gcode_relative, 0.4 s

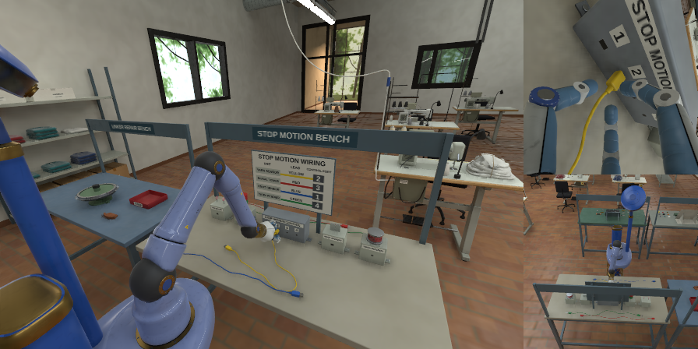R 634 -101 915, 80 -6 -60, 24 -88 40, 31, tips 0 -26 146, 18 11 147, -21 12 147. Base. Camera -237 -474 1604, 84 40 -37, 42 -91 -5

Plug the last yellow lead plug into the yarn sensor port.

G91 G1 X-26.5 Y2.0 Z28.2 A0.0 B0.0 C0.0 S27.9
M100 (thumb) 0.0 1.1 0.3
M100 (middle) -0.5 0.2 -0.9
M100 (base) -0.3 0.1 0.0
